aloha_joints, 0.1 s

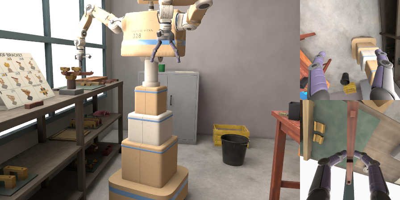R joints 21 124 -88 115 -23 7 51, 44 -613 953, -1 -2 -100, 81 59 -2, 12, tips 0 -14 145, 0 15 146. L joints 110 34 -105 96 -84 15 -119, 410 272 1066, 0 0 -100, 0 -100 0, 126, tips 0 75 146, 0 -74 147. Torso joints 592. Base. Camera 1616 779 1078, -89 -43 -17, -44 90 1
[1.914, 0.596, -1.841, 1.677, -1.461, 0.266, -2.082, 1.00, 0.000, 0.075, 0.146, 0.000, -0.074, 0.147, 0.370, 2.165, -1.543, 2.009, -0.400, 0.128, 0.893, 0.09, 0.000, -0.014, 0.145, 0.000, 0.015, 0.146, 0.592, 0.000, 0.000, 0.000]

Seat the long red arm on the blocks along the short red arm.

[1.913, 0.597, -1.842, 1.675, -1.461, 0.266, -2.084, 1.00, 0.000, 0.075, 0.146, 0.000, -0.074, 0.147, 0.321, 2.201, -1.353, 2.107, -0.505, 0.104, 0.880, 0.00, 0.000, 0.016, 0.128, 0.000, -0.028, 0.117, 0.592, 0.000, 0.000, 0.000]
